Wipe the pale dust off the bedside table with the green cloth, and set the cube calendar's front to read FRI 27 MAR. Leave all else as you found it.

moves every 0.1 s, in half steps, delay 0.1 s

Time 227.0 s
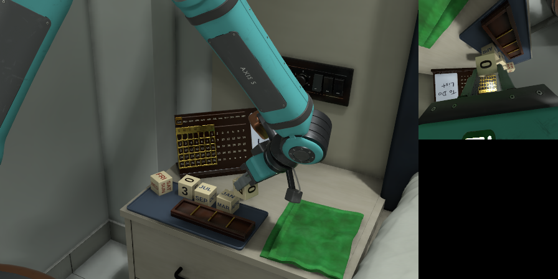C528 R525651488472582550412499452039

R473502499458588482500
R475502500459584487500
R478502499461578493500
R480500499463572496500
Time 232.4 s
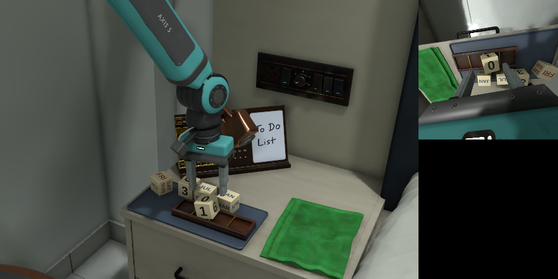C528 R505657486513599495410514541062

R498550499492506480500
R501542498
R501526498
hold
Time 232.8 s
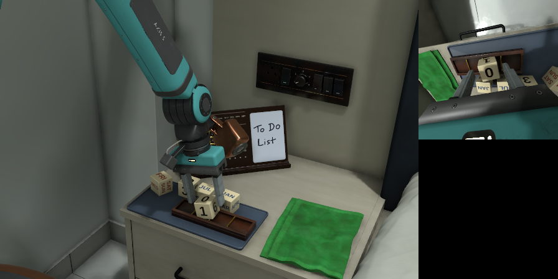C528 R505663486519598492412520542062

hold
R498498499500500500460
R498498499500500500460
R498498499500500500460
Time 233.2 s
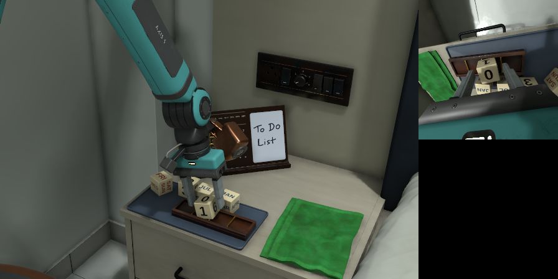C528 R505664485519598492412521542040

R500496500500500500460
hold
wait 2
R496486500507504513500
R494476503512506524500
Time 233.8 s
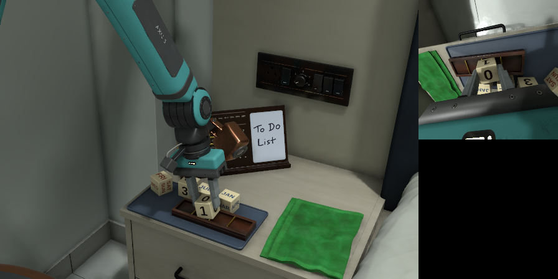C528 R505664486518598492412519542039

R493472505517508532500
R492478507516508529500
hold
R496492503
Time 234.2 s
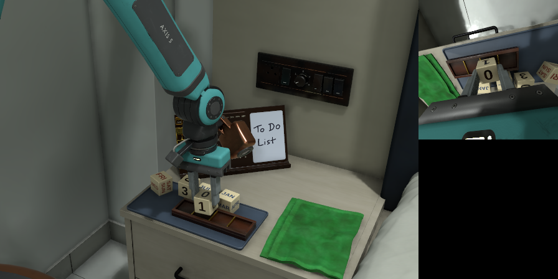C528 R504661486504600499412504547039

hold
hold
hold
hold
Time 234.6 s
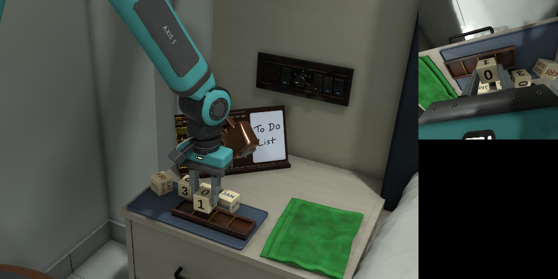C528 R504660486501600500412501547039

hold
R499512497
R499524497
R499532497
R498528499
R498516499
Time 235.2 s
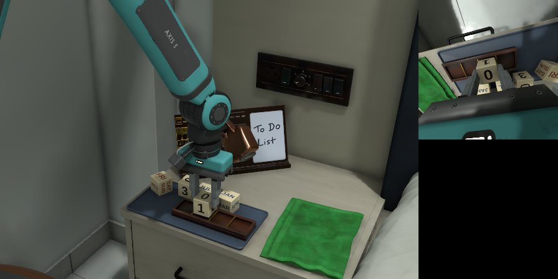C528 R504664486501600500412501547039

hold
hold
hold
R498502499500500500515
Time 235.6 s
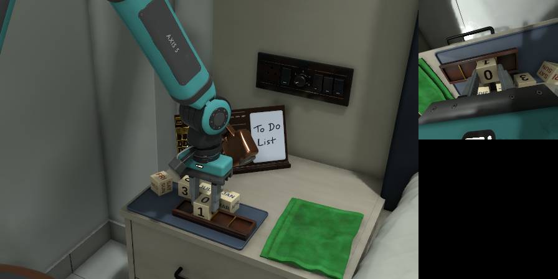C528 R504665486501600500412501547039

hold
hold
hold
hold
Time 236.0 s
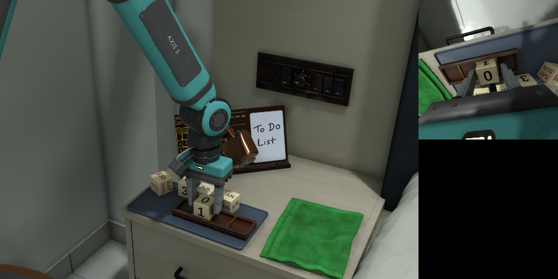C528 R504666486501600500412501547054

hold
R500498500
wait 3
R500462500500504500500
R502430501500514500500
R511422508496548503500
R524440515495586504497
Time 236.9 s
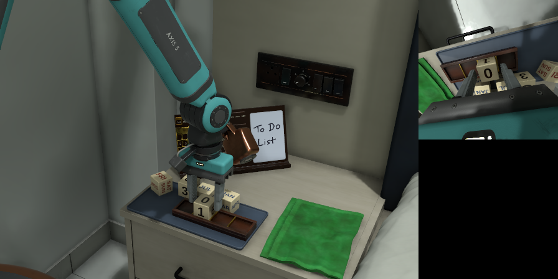C528 R504660486501600500414501551054

R533472522494616508500
R540490523495630509500
R537500524496636512500
R536504522499638511500
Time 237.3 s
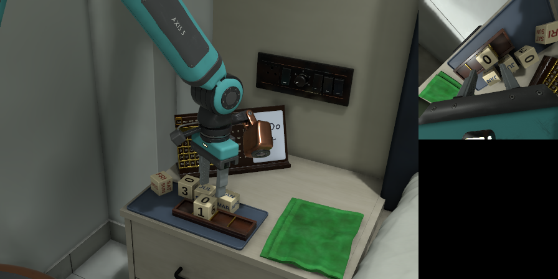C528 R509655489496600498457500590051

R535504523501638512500
R536506522501634512497
R531502519502612510497
R522502514502586508500
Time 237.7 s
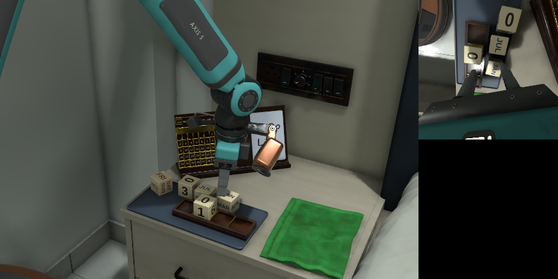C528 R515656493490599504529499596048

R513500509503554504500
hold
hold
hold
